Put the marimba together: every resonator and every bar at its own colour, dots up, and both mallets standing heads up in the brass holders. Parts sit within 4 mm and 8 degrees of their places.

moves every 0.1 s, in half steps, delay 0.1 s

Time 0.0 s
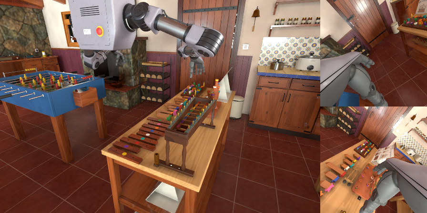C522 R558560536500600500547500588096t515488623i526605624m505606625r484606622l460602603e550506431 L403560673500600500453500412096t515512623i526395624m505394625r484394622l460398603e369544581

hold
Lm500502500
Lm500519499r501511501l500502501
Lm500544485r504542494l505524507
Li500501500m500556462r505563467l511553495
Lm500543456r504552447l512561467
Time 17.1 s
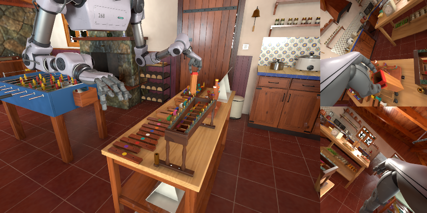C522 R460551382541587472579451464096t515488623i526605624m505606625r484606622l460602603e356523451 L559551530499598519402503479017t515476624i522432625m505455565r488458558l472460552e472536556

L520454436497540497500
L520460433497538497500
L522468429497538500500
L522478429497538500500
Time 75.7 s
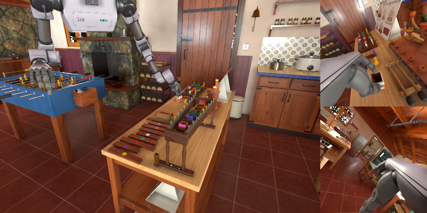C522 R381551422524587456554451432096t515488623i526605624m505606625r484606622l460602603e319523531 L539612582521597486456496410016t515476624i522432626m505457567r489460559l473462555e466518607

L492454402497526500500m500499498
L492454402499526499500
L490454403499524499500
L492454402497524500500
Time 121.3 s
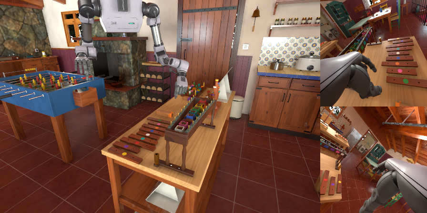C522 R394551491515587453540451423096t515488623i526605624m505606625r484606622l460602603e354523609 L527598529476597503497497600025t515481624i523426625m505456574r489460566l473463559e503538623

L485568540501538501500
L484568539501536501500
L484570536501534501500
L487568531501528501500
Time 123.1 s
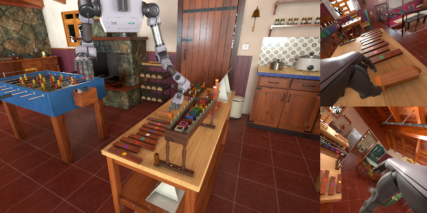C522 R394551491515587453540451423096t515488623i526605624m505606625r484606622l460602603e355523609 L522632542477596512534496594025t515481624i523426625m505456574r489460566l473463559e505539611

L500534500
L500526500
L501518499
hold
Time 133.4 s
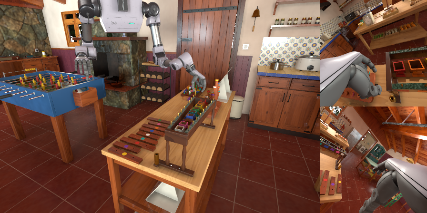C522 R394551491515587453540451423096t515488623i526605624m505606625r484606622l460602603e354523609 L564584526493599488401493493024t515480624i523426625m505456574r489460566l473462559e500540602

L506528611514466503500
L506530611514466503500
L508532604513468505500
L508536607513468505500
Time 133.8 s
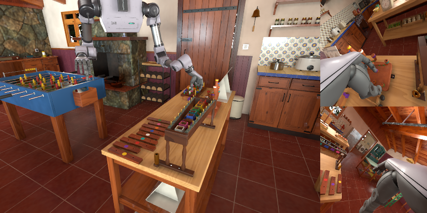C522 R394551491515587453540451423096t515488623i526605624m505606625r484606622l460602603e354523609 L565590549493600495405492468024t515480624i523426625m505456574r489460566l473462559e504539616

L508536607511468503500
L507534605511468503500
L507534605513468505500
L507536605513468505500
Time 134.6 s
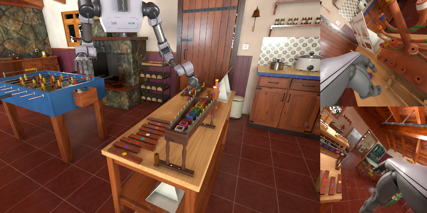C522 R394551491515587453540451423096t515488623i526605624m505606625r484606622l460602603e354523609 L568605595486599506432496427024t515480624i523426625m505456574r489460566l473462559e514529639

L507534605513468505500
L507536602511468503500
L507536599511470503500
L507538597510472505500
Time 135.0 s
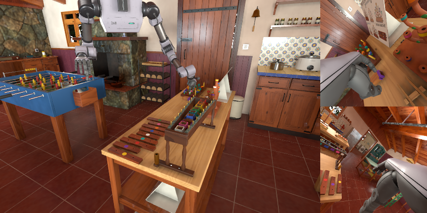C522 R394551491515587453540451423096t515488623i526605624m505606625r484606622l460602603e354523609 L570614621480597511455501411024t515480624i523426625m505456574r489460566l473462559e519524643

L505542574508478503500
L504546543506486500500
L501542518503494500500
L498528504
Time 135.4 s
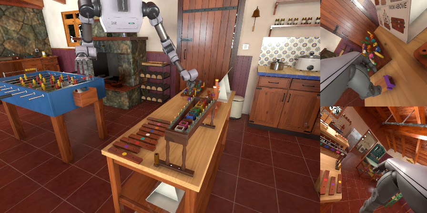C522 R394551491515587453540451423096t515488623i526605624m505606625r484606622l460602603e355523609 L571622632477597512465504406024t515480624i523426625m505456574r489460566l473462559e519526639

L500514500
hold
hold
hold
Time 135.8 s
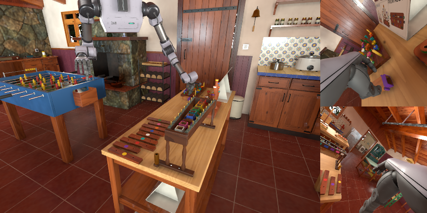C522 R394551491515587453540451423096t515488623i526605624m505606625r484606622l460602603e354523609 L571625632477597513465504406024t515480624i523426625m505456574r489460566l473462559e519528637

L500510500
L501520499
L501532499
L501538499
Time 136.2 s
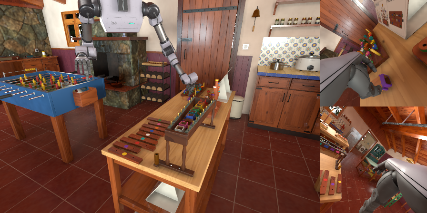C522 R394551491515587453540451423096t515488623i526605624m505606625r484606622l460602603e354523609 L571629632477597513465504406024t515480624i523426625m505456574r489460566l473462559e518530633

L499538499
L500534500
L500524500
L500518500
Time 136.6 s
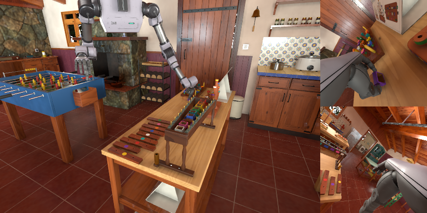C522 R394551491515587452540451423096t515488623i526605624m505606625r484606622l460602603e355523609 L571637632477597513465504406024t515480624i523426625m505456574r489460566l473462559e518533623

L500510500
hold
hold
Lt500499500i500501500
Lt500496500i500505500
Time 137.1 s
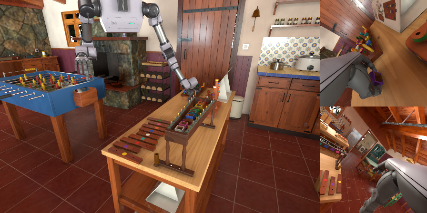C522 R394551491515587453540451423096t515488623i526605624m505606625r484606622l460602603e354523609 L571638632477597513465504406024t515480624i523426625m505456574r489460566l473462559e518533621

hold
Lt500496500i500505500
Lt500497500i500505500
Lt500499500i500502500
L500498500m500500498r500500498l500500499
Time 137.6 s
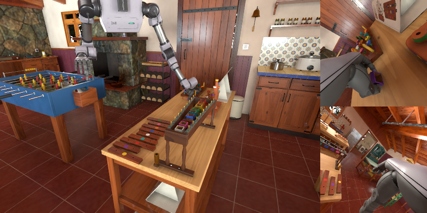C522 R394551491515587453540451423096t515488623i526605624m505606625r484606622l460602603e354523609 L571637632478597513465504406018t515477624i522431626m505456574r489460566l473462559e518533621

L500492500m500500497l500500498
L501484501t501496499i500504499r500500497
L503470500m500500498l500500498
L500456500
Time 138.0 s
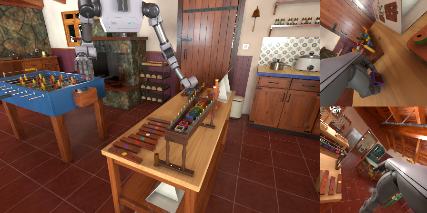C522 R394551491515587453540451423096t515488623i526605624m505606625r484606622l460602603e354523609 L571634632478597513465504406018t515477624i522431626m505456571r489460563l473462557e518532627

L501452501t500497500
L500452500
L500458500
L500466500
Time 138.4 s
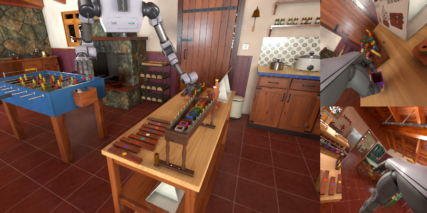C522 R394551491515587453540451423096t515488623i526605624m505606625r484606622l460602603e354523609 L571624632478597513465504406018t515477624i522432626m505456571r489460563l473462557e519527638

L500478500
L501486499
hold
L500498500
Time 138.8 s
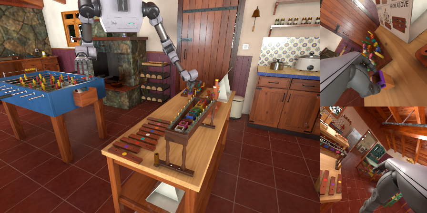C522 R394551491515587453540451423096t515488623i526605624m505606625r484606622l460602603e354523609 L571620632478597513465504406018t515477624i522432626m505456571r489460563l473462557e520525641

hold
hold
L500488497t501495499i500504499
L499474490500504500500t501492499i499506499m500500498r500499498l500499498
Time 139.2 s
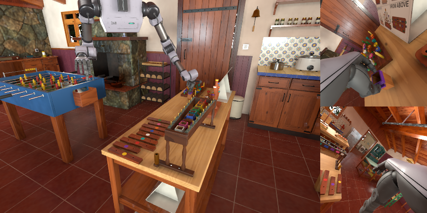C522 R394551491515587453540451423096t515488623i526605624m505606625r484606622l460602603e354523609 L571620632478597513465504406017t515476624i522432625m505456571r489460563l473462557e520524642

L500460467500512500500i499507499m500500497r500500497
L498452439497520500500m500500497r500500497l500500498
L498452418497526500500i499508498m500500497r500499497l500499498
L496454406499530499500m500500497r500499498
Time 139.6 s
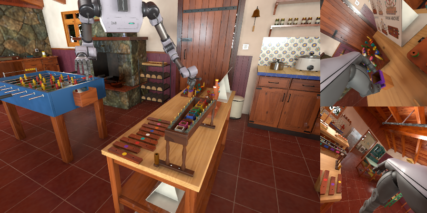C522 R394551491515587453540451423096t515488623i526605624m505606625r484606622l460602603e354523609 L571610620480597514453503412016t515475624i522433626m505456567r489459559l473462554e520523644

L496456401499532499500t501493498l500499498
L496456398497534500500m500499498r500499499
L498454397497534500500
L498454397499534499500
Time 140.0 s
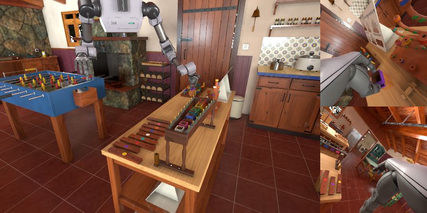C522 R394551491515587452540451423096t515488623i526605624m505606625r484606622l460602603e355523609 L570600599485597517433503426016t514475624i522433625m505456565r488458558l472461552e516529637

L496454398497534497500
L496456401496534498500
L496456401497532500500
L496454398499532499500
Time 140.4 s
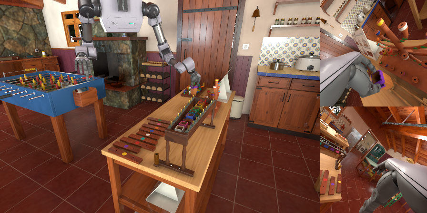C522 R394551491515587452540451423096t515488623i526605624m505606625r484606622l460602603e355523609 L570590577490598519417502445015t514475624i522434625m505455564r488458558l472461552e511535625

L497456399497532497500
L496456401497534497500
L497456402497534500500
L497454399497534500500
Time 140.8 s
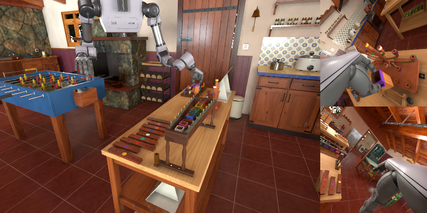C522 R394551491515587452540451423096t515488623i526605624m505606625r484606622l460602603e355523609 L569580556496598519406502467015t514474624i522434625m505455564r488458558l472461552e506539610

L497454399497534497500
L496456404497532497500
L496454401496532498500
L497454399496532498500
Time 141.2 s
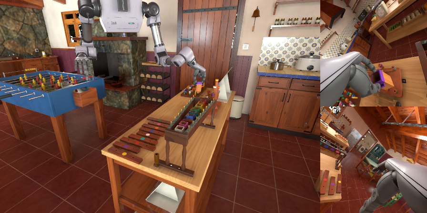C522 R394551491515587452540451423096t515488623i526605624m505606625r484606622l460602603e355523609 L568570534502598517400503491015t514474624i522434625m505455564r488458558l472461552e503539593

L496456401497534497500
L495458399496534498500
L497464402497532500500
L499468404497532500500
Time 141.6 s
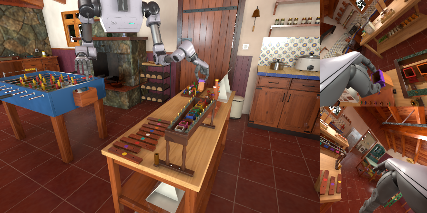C522 R394551491515587452540451423096t515488623i526605624m505606625r484606622l460602603e355523609 L568562513507599515401504515015t514474624i522434625m505455564r488458558l472461552e501536578

L498480415496528498500
L497492432497522497500
L498500453499514499500
L498500472497508500500
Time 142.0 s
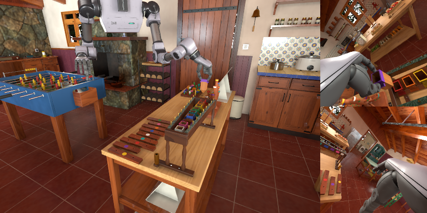C522 R394551491515587452540451423096t515488623i526605624m505606625r484606622l460602603e355523609 L567559497510599513405505532015t514474624i522434625m505455564r488458558l472461552e500532568

L499500487497504500500
hold
hold
hold
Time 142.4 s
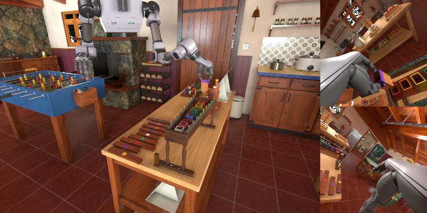C522 R394551491515587453540451423096t515488623i526605624m505606625r484606622l460602603e354523609 L567559496510599512406506533015t514474624i522434625m505455564r488458558l472461552e500532567

B502498500
B507492500
B515483501
B523473501
B530465501
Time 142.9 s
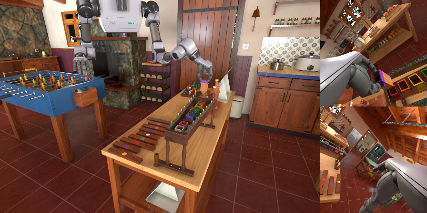C522 R392551485515587453540451423096t515488623i526605624m505606625r484606622l460602603e351523602 L565559491510599511406506533015t514474624i522434625m505455564r488458558l472461552e496532560

B536458501
B540454501
B542451501
B543450501
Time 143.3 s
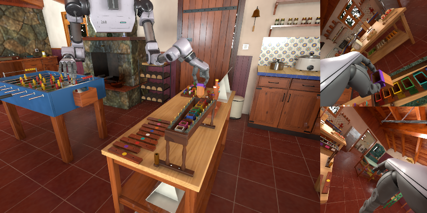C522 R381551463515587452540451423096t515488623i526605624m505606625r484606622l460602603e339523579 L553559470510599511406506533015t514474624i522434625m505455564r488458558l472461552e484532538

B542451501
B540454501
B535459501
B531463501
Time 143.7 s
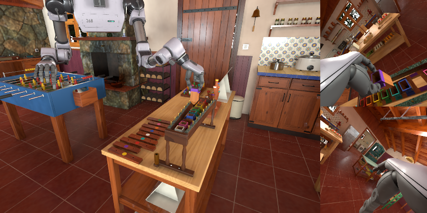C522 R368551440516587453541451423096t515488623i526605624m505606625r484606622l460602603e326523555 L541559446510599512406506532015t514474624i522434625m505455564r488458558l472461552e472532514

B524472501
Lt502493499 B518480500
B509490500
hold
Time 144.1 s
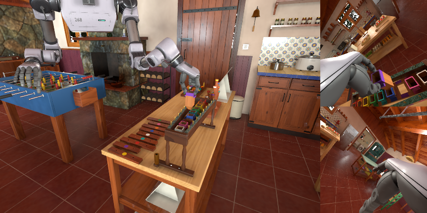C522 R361551426516587453541451423096t515488623i526605624m505606625r484606622l460602603e320523544 L534559433510599512406506532015t515474624i522434625m505455564r488458558l472461552e466532504

hold
hold
hold
hold
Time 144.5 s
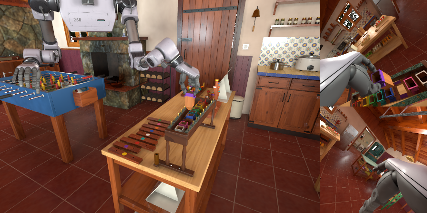C522 R362551426516587453541451423096t515488623i526605624m505606625r484606622l460602603e321523545 L534559433510599512406506532015t515474624i522434625m505455564r488458558l472461552e466532504

hold
L499512499
L497526500
L496542501
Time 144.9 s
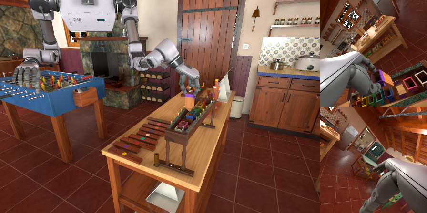C522 R362551426516587453541451423096t515488623i526605624m505606625r484606622l460602603e321523544 L534562433510599512406506532015t515474624i522434625m505455564r488458558l472461552e466533504

L494550500
L494552500497498500500
L494554500
L494558500
